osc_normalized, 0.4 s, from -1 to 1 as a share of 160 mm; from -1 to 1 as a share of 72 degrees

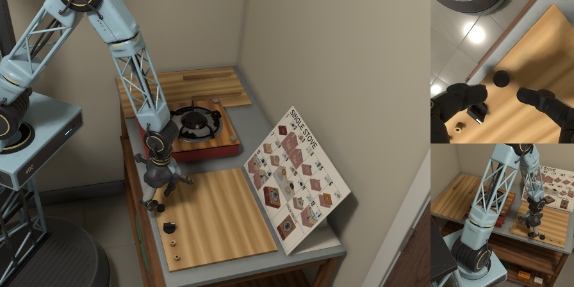R 527 117 59, 0 1 -100, 23 97 1, 39, tips 0 -32 158, 30 124 157, 0 30 160, -30 123 159. Base. Camera 999 -851 1247, -23 72 -65, 93 37 8

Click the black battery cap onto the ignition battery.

[0.001, 0.007, -0.246, -0.007, -0.001, -0.002, 0.49, 0.000, 0.000, 0.000, 0.000, 0.000, 0.000, 0.000, 0.000, 0.000, 0.000, 0.000, 0.000, 0.000, 0.000, 0.000]
